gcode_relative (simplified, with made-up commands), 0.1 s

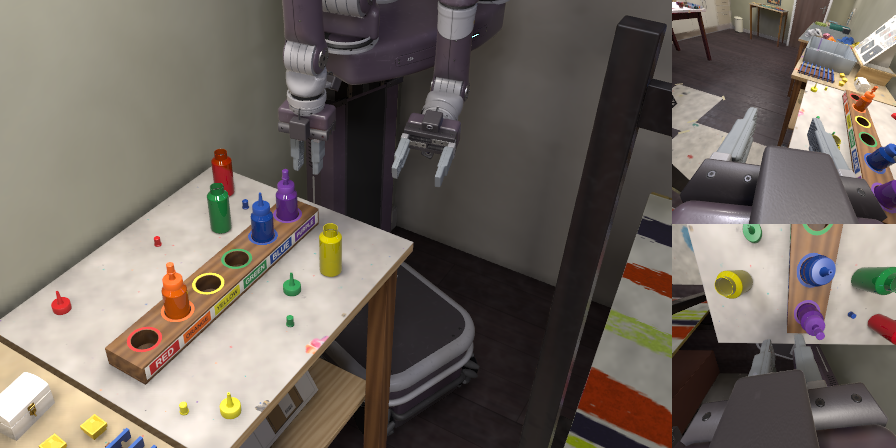R 165 -359 180, -1 0 -100, -85 -53 1, 28. L 347 -250 211, 51 -82 -27, -85 -53 0, 68. Base. Camera 1171 -1065 997, -62 48 -62, 61 79 0

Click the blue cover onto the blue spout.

G4 P0
